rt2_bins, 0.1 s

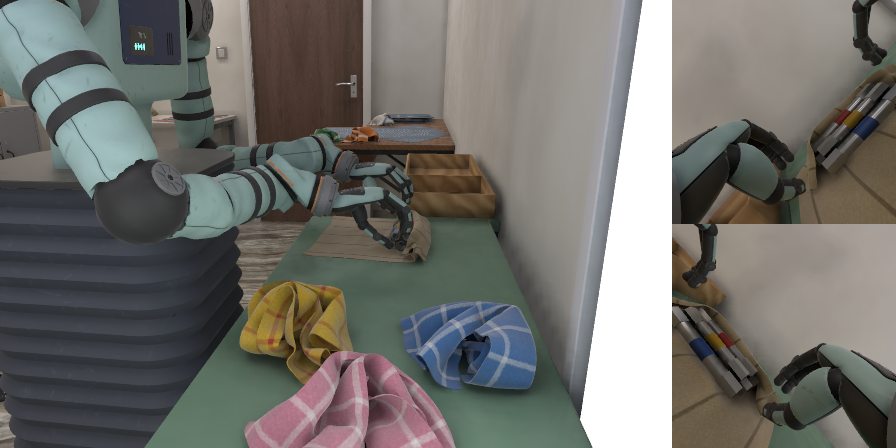R 457 7 40, 56 9 -82, 81 13 57, 22, tips 13 22 104, 18 57 105, 4 57 105. L 460 193 41, 56 -11 -82, -81 15 -57, 22, tips 13 -22 105, 18 -56 105, 3 -57 105. Base. Camera 482 -786 297, -14 95 -29, 99 14 -1

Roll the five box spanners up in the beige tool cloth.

0 126 128 129 127 130 128 162 128 127 128 128 128 128 128 128 128 127 128 129 129 130 128 166 128 129 128 128 128 128 128 127 128 128 128 128
